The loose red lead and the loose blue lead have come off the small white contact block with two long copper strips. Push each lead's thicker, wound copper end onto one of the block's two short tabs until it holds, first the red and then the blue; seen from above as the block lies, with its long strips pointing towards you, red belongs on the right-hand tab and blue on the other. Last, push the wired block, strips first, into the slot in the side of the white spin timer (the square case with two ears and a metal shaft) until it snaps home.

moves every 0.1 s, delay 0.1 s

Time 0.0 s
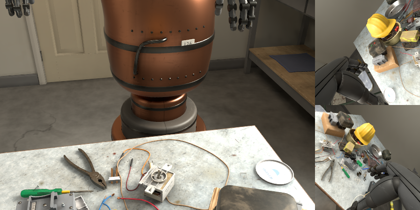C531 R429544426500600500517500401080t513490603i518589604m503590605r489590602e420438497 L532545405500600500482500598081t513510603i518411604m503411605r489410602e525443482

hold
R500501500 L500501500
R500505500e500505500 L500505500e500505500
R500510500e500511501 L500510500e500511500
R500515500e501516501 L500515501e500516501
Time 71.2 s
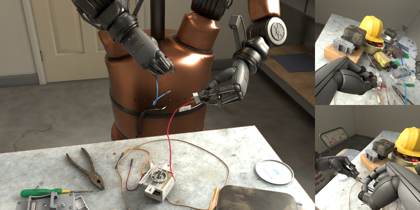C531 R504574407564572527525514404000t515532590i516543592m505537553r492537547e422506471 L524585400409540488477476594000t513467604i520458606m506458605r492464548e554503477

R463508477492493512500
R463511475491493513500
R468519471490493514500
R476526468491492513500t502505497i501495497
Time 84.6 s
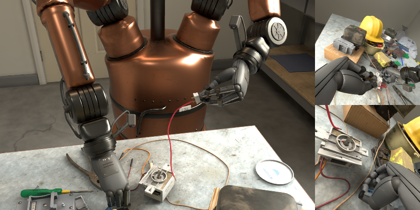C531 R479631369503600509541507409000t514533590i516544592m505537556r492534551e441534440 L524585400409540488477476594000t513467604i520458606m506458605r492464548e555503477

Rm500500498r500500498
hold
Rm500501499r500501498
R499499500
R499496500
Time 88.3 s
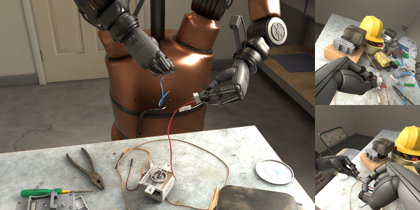C531 R508574410567569528523516404000t514533590i516544592m505538552r492536547e424505472 L524585400409540488477476594000t513467604i520458606m506458605r492464548e554504477

R510497506502501497500
R505498503501501498500
hold
hold
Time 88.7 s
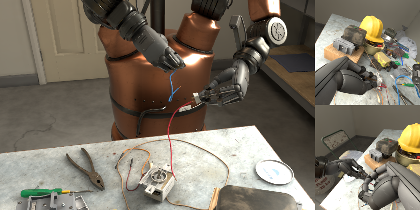C531 R511573411570566528523517404000t514533590i516544592m505538552r492536547e424505471 L524585400409540488477476594000t513467604i520458606m506458605r492464548e554503477

hold
R500500501
hold
hold
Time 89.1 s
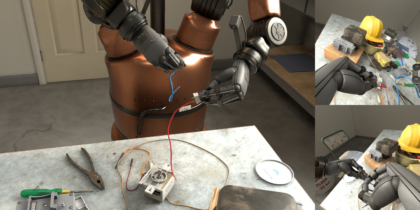C531 R511573411570566528523517404000t514533590i516544592m505538552r492536547e424505471 L524585400409540488477476594000t513467604i520458606m506458605r492464548e555503477

hold
hold
R498504495500500503500
R496509491500500507500
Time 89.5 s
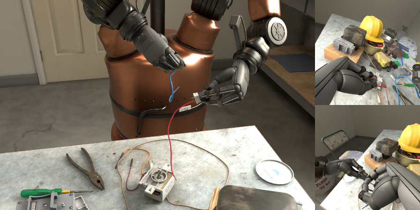C531 R511573412570566528523517404000t514533590i516544592m505538552r492536547e424505471 L524585400409540488477476594000t513467604i520458606m506458605r492464548e555503477

R494514486501501511500
R492517483501501514500
R491519481501501516500
R492520481501501516500
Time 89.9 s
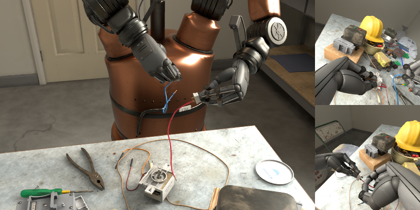C531 R509579406560575529519521404000t514533590i516544592m505538552r492536547e432503469 L524585400409540488477476594000t513467604i520458606m506458605r492464548e554503477

R499518485500501513500
R507516490500501508500
R512512495
R513508498500500501500
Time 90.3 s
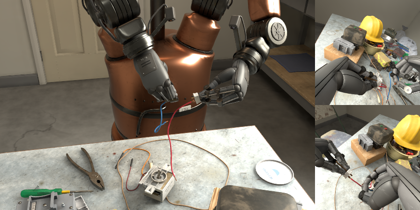C531 R508588399545584529514525404000t514533590i516544592m505538552r492536547e445503463 L524585400409540488477476594000t513467604i520458606m506458605r492464548e554503477

R511503500
R509500501
hold
R501500501
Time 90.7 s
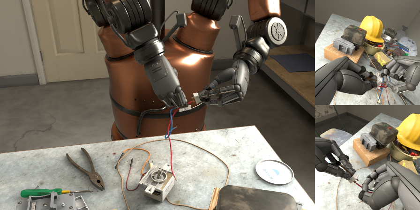C531 R513589399545585529514526404000t514533590i516544592m505538552r492536547e448504462 L524585400409540488477476594000t513467604i520458606m506458605r492464548e555503477

hold
hold
R500499500
hold
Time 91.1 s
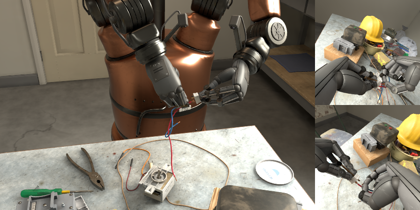C531 R513589399545585529514525404000t514533590i516544592m505538552r492536547e448504462 L524585400409540488477476594000t513467604i520458606m506458605r492464548e555503477

hold
L498500501498499499500
L497500502497498497500
L496500502498498498500
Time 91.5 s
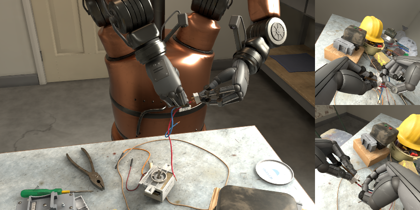C531 R513589399545585529514525404000t514533590i516544592m505538552r492536547e448504462 L524585400410541487476477594000t513467604i520458606m506458605r492464548e554503477

L497500501
L498501500
L498501500
L499500500
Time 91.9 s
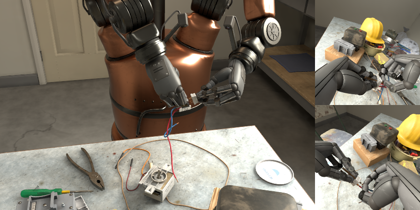C531 R513589399545585529514525404000t514533590i516544592m505538552r492536547e448504462 L523586400411542485474479594000t513467604i520458606m506458605r492464548e553503477

hold
hold
hold
hold
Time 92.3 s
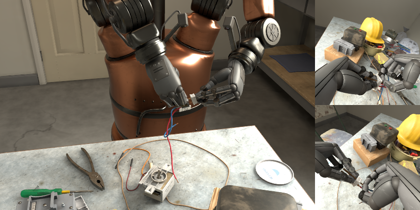C531 R513589399545585529514525404000t514533590i516544592m505538552r492536547e448504462 L523586400411542485474479594000t513467604i520458606m506458605r492464548e553503477

hold
L499499500
hold
L498500500
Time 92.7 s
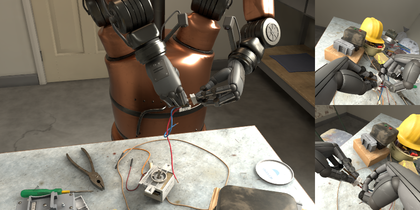C531 R513589399545585529514525404000t514533590i516544592m505538552r492536547e448504462 L522586400411542485474479594000t513467604i520458606m506458605r492464548e553503477

hold
L499500500t501493498
hold
hold
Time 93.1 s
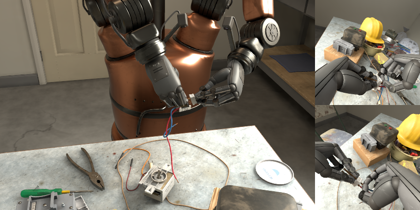C531 R512589399545585529514525404000t514533590i516544592m505538552r492536547e448504462 L522586400411542485474479594000t513467605i520458606m506458605r492464548e553503477

hold
hold
L500499500
Lt501492498i499502499m499504498
Lt501493498i499501499m499503498
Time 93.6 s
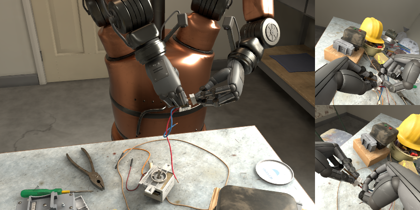C531 R512589399545585529514525404000t514533590i516544592m505538552r492536547e448504462 L522586400411542485474479594000t513467605i520458606m506458605r492464548e553503477

hold
hold
L500500500
hold
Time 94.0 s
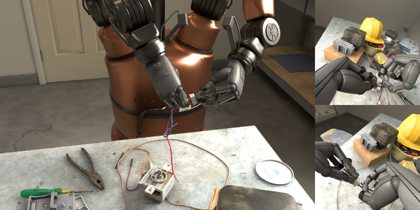C531 R513589399545585529514525404000t514533590i516544592m505538552r492536547e448504462 L522586400411542485474479594000t513467605i520458605m505458604r492464548e553503477

hold
hold
hold
hold
L499500500
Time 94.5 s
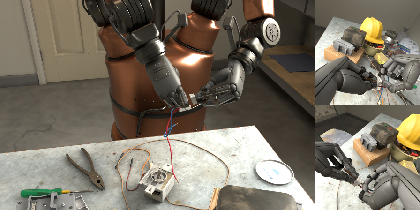C531 R513589399545585529514525404000t514533590i516544592m505538552r492536547e448504462 L522586400411542485474479594000t513467605i520458605m505458604r492464548e553503477

hold
hold
hold
L501499501
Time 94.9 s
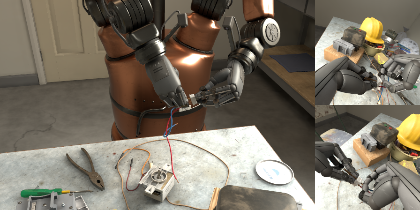C531 R512589399545585529514525404000t514533590i516544592m505538552r492536547e448504462 L522586400411542485474479594000t513467605i520458605m505458604r492464548e553503477

L502498501
L501498501
hold
L498500500
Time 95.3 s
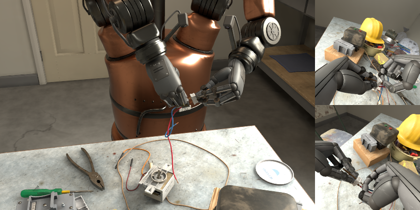C531 R513589399545585529514525404000t514533590i516544592m505538552r492536547e448504462 L523585400411542485474479594000t513467605i520458605m505458604r492464548e553503477

hold
L499500500
L499500500
hold
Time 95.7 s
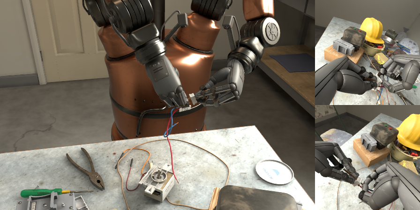C531 R512589399545585529514525404000t514533590i516544592m505538552r492536547e448504462 L522585400411542485474479594000t513467605i520458605m505458604r492464548e553503477

hold
L501500500
L503500500
hold
